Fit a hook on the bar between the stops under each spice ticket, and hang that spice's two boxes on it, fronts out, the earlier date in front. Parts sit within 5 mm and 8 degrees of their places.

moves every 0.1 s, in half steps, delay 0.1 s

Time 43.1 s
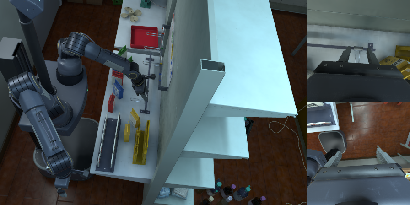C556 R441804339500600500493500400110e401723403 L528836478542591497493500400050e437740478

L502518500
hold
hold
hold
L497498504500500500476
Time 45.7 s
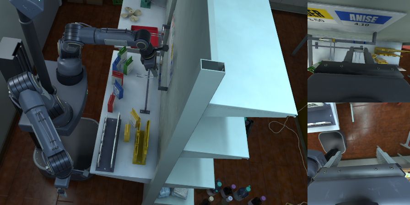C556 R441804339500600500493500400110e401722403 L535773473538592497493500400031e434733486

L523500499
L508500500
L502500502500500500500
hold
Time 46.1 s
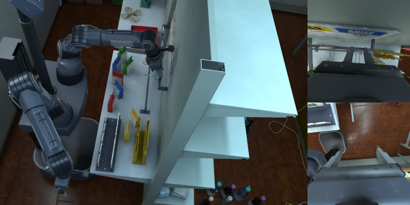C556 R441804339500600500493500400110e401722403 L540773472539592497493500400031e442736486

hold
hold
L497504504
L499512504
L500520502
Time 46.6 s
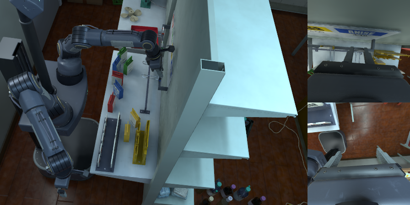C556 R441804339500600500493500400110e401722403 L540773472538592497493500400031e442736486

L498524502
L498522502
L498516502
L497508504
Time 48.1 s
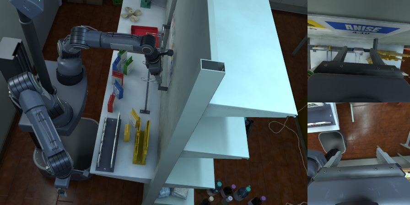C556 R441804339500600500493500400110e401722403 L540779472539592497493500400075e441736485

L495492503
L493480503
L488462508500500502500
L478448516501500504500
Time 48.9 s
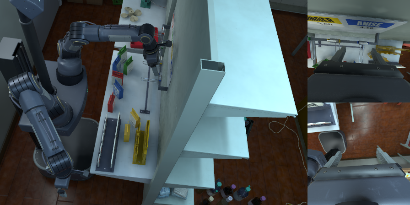C556 R441804339500600500493500400110e401723403 L532769479531595498492500400080e439733490

L427562589502510519500
L437578587503514515500
L448582585503518513500e477482534
L451586588503520513500e489486534
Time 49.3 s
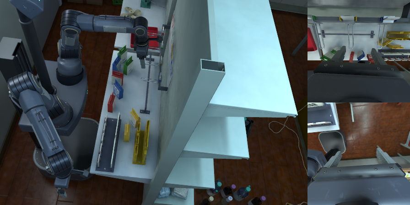C556 R441804339500600500493500400110e401723403 L517781497518598497484500401080e429725500

L455586589504522511500e496486540
L457586591504526511500e505488544
L459586590504528511500
L461586588504526509500
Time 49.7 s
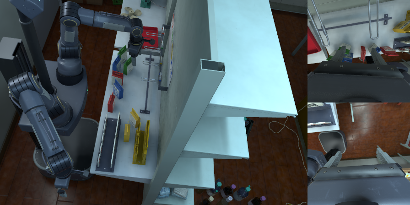C556 R441804339500600500493500400110e401723403 L508800516508600497468500405080e428722508

L464582586505526507500
L471568574505524507500
L478552557503518505500
L484534538502512502500e518504510
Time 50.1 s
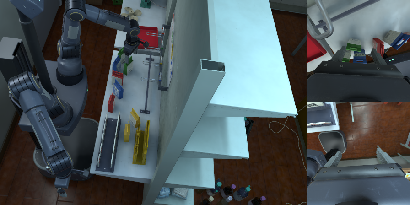C556 R441804339500600500493500400110e401723403 L501817533502600499450500413080e433722517

L489518522
L496506509502502500500
hold
hold
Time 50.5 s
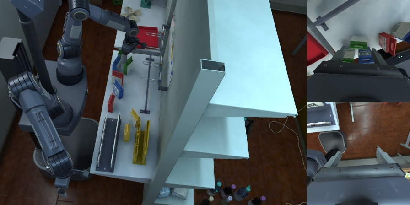C556 R441804339500600500493500400110e401723403 L499822538500600500445500416080e435722519

hold
L498510502500500500497
L498522502500500500496
L495538503
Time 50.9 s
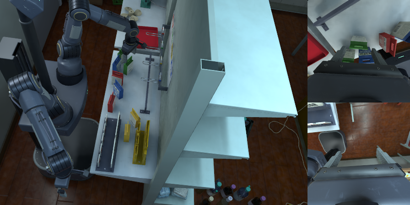C556 R441804339500600500493500400110e401723403 L499823538500600500445500416080e436722518

L497550504500498500497
L497544504
L498528502500500500497
L498512502
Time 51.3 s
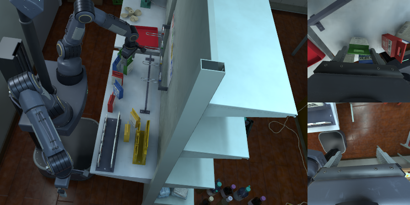C556 R441804339500600500493500400110e401723403 L499832539499600500446500416073e442725518

L498504502498500498497
hold
L498498502500500500497
L498498502
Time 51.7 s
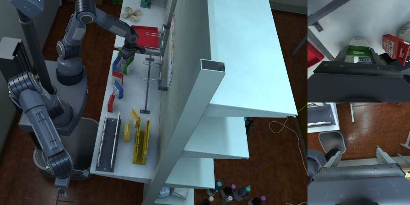C556 R441804339500600500493500400110e401723403 L499834538500600500446500416067e442725518

L498498502
L498488502
L498474502
L498448500500496500500
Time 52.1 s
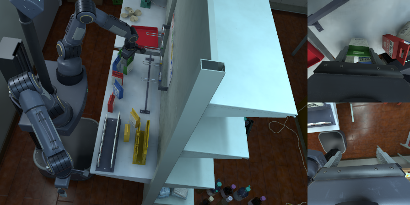C556 R441804339500600500493500400110e401723403 L499833539500600500446500416065e442725518

L501426496500490500500e458486497
L504408491500476500500e456488487
L511394484500460500500e460494477
L525390479500450500500e478500467
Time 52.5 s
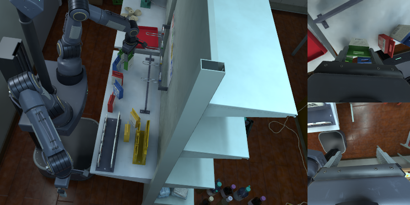C556 R441804339500600500493500400110e401723403 L499819537500600500453500412065e434722517

L535400477500448500500e504508460
L549424479500458500500e528514463
L554450487498472500500e544518472
L546472493498484500500e544518485
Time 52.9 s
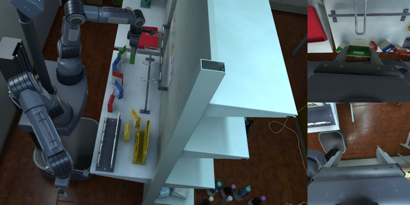C556 R441804339500600500493500400110e401723403 L505799533500600500483501401065e433723510

L531490498500494500500e530512494
L514498501
hold
L498500502
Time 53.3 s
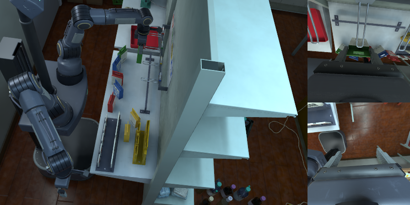C556 R442804339500600500494500400110e401723403 L514794531500600500494500400065e440726508

hold
L500498502
L508498502
L520498500
L533498501
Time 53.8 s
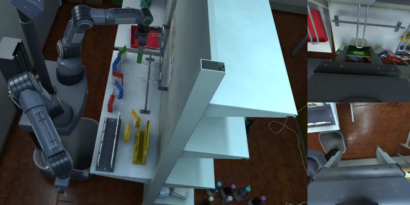C556 R441804339500600500493500400110e401723403 L515794531500600500493500400065e441726508

L543500501
L549502500
L554504497498500498500
L558504498
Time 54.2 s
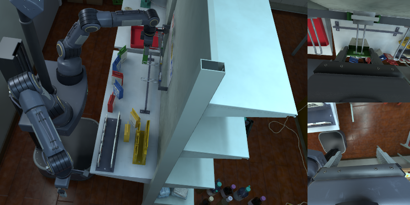C556 R441804339500600500493500400110e401723403 L524794531500600500493500400065e449730508

L555504499
L543504501e543530499
L527502499
hold
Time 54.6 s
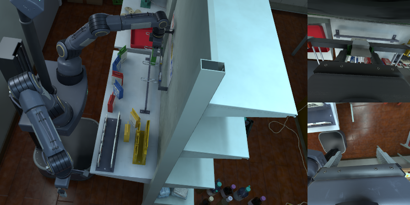C556 R442804339500600500493500400110e401723403 L536796530500600500493500400065e460736508

L502498500
hold
hold
L497500504500500500515
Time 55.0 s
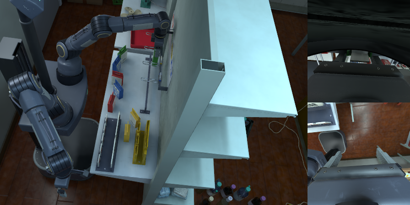C556 R441804339500600500493500400110e401723403 L538796530501600500493500400065e462738508

hold
hold
L498498502
hold
hold
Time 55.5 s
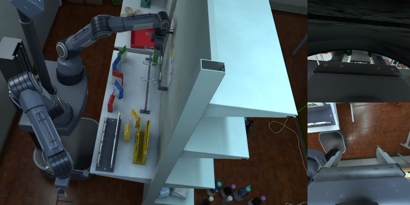C556 R441804339500600500493500400110e401723403 L538796530501600500493500400080e462738508

L496498501
L485492503
L471484504
L444476505500496500500
L420472500500490500500
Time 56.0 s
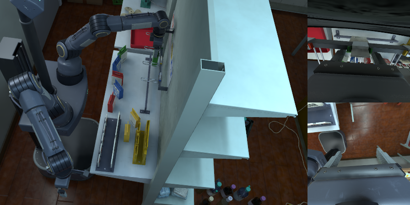C556 R441804339500600500493500400110e401723403 L535794530501600500493500400080e459735508

L401482484500480500500e408458481
L393498464500472502500e401468467
L408512432500472502500e409482455
L428520403500474502500
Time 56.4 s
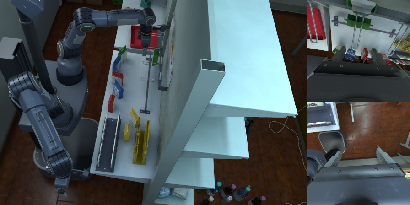C556 R441804339500600500493500400110e401723403 L516791526501600500507500400080e440727505

L454526384502482502500
L470530379502488500500
L482532378e476526436
L487534375498500500500e486530438
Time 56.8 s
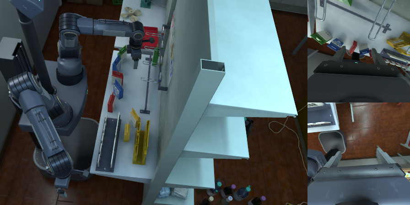C556 R441804339500600500493500400110e401723403 L505796503501600501521501402080e427728493

L491536378498506502500e493532443
L492538378498508502500e498534449
L496536381498510500500e502538451
L496536379498512500500e506540452
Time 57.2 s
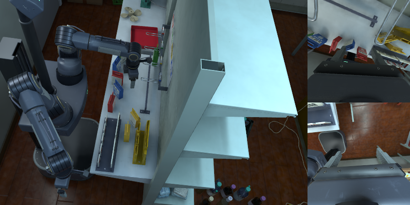C556 R441804339500600500493500400110e401722403 L503804476500600500519500402080e425735480

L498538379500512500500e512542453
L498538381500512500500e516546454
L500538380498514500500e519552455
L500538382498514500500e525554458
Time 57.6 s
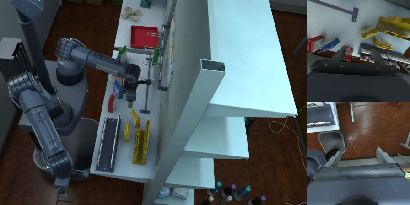C556 R441804339500600500493500400110e401723403 L502813450500600501510501401080e427744470

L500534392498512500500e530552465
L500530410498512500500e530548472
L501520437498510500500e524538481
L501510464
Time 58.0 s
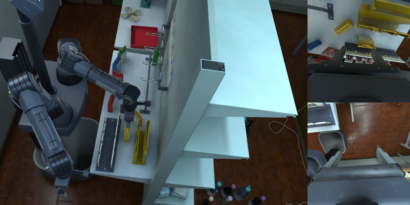C556 R441804339500600500493500400110e401722403 L502821426500600501501501400080e433756462

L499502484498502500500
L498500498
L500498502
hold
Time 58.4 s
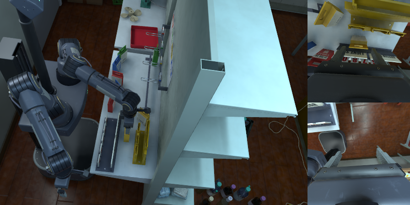C556 R441804339500600500493500400110e401722403 L503822421500600500498500400080e435759460

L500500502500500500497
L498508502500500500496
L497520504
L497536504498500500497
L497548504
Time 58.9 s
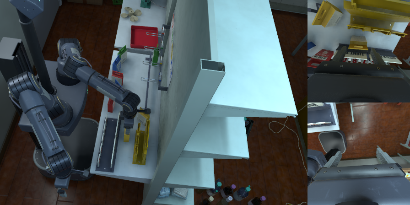C556 R441804339500600500493500400110e401722403 L503825421500600500498500400076e435759460

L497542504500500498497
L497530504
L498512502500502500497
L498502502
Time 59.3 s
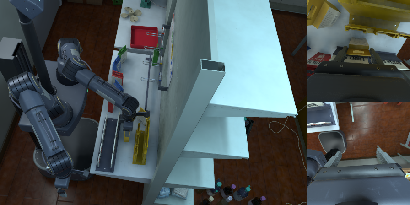C556 R441804339500600500493500400110e401722403 L503833421500600500498500400070e435762458

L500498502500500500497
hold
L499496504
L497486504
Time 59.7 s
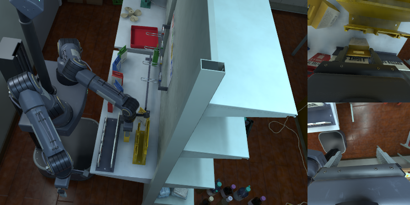C556 R441804339500600500493500400110e401722403 L503834421500600500498500400065e435762458

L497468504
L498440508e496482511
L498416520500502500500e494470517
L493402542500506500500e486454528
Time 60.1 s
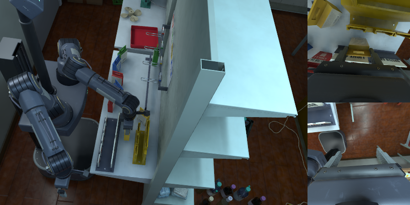C556 R441804339500600500493500400110e401722403 L503827421500600500498500400065e435760460

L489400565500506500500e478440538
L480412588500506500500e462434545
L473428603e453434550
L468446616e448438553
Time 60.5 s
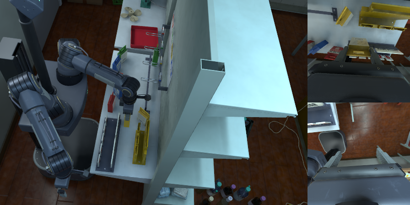C556 R441804339500600500493500400110e401722403 L501807434500600500494500400065e429747467

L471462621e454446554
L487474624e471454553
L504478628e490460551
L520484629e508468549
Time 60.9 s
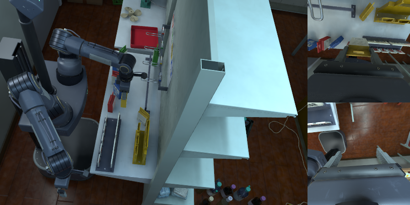C556 R441804339500600500493500400110e401723403 L496798459500600500493500400065e420735480

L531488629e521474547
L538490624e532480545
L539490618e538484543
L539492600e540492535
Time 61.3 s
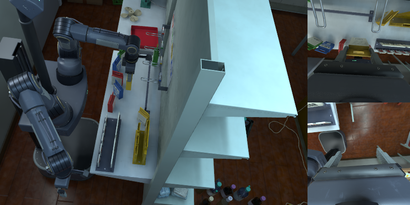C556 R441804339500600500493500400110e401723403 L502796486500600500493500400065e424729490

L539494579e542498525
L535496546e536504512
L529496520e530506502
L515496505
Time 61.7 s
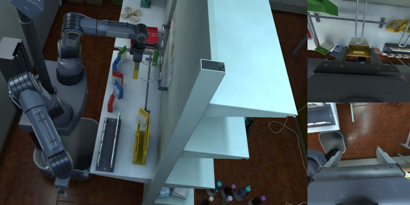C556 R441804339500600500493500400110e401723403 L510794502500600500493500400065e433728496

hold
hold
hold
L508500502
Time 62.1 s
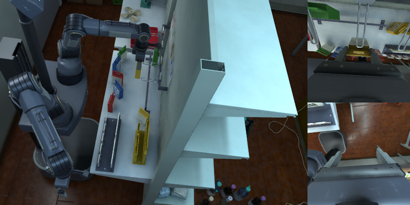C556 R441804339500600500493500400110e401723403 L513794503500600500493500400065e435728496

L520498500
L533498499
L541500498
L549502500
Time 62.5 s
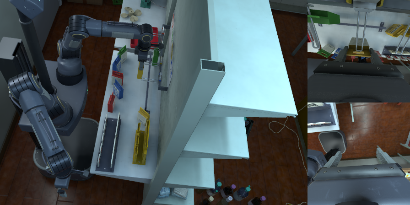C556 R441804339500600500493500400110e401723403 L517794502500600500493500400065e439730495

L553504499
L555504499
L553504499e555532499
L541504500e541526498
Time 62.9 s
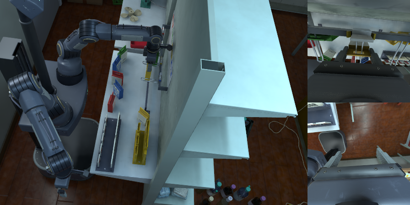C556 R441804339500600500493500400110e401723403 L529795501500600500493500400065e451735496

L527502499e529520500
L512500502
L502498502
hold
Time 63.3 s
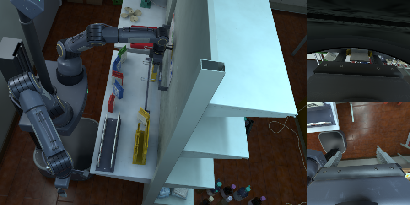C556 R441804339500600500493500400110e401723403 L535796501500600500493500400065e457740495

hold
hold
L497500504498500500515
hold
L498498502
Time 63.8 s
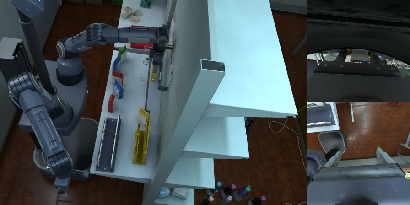C556 R441804339500600500493500400110e401723403 L535796501500600500493500400065e457739496

hold
hold
hold
L495498503
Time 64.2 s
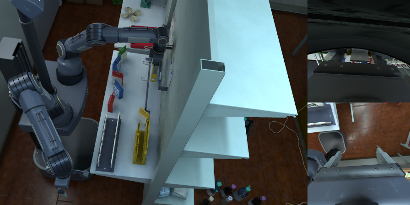C556 R441804339500600500493500400110e401723403 L535796501500600500493500400080e457739496

L487492503
L475484503500502500500
L453468501500506500500
L437454491500514502500
